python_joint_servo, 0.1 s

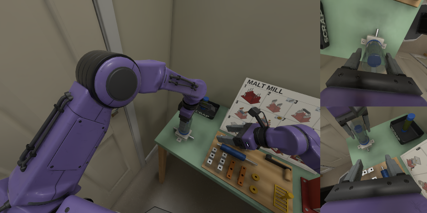R joints 76 75 101 126 79 53 -24, 488 -154 155, 38 60 -70, 85 -53 0, 66. L joints 132 -13 26 78 3 -64 126, 537 13 105, 0 1 -100, -96 27 0, 67. Torso joints 724. Base. Camera 128 23 621, 67 20 -72, 28 -96 0
right.servo_j([1.332, 1.303, 1.770, 2.192, 1.378, 0.933, -0.424])
right.gripper.move(0.066)
left.servo_j([2.300, -0.224, 0.450, 1.363, 0.056, -1.112, 2.203])
left.gripper.move(0.067)
torso.move(0.724)
base.move(0.000, 0.000, 0.000)

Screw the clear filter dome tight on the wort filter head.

right.servo_j([1.331, 1.303, 1.769, 2.191, 1.378, 0.931, -0.424])
left.servo_j([2.321, -0.274, 0.390, 1.361, 0.160, -1.104, 2.659])
